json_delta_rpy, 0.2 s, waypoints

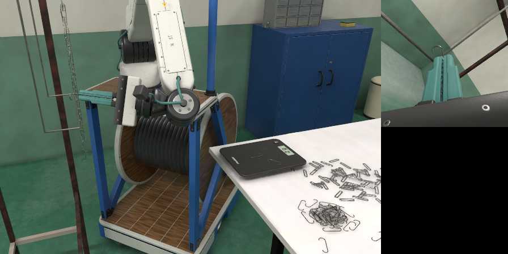R 775 187 270, 44 -89 14, -42 -6 90, 1. Camera 1320 714 535, -81 -39 -43, -43 90 0

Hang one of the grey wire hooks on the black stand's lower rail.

{"arm": {"position": {"x": -0.5, "y": 0.9, "z": -6.2}, "grip": 0.04}}
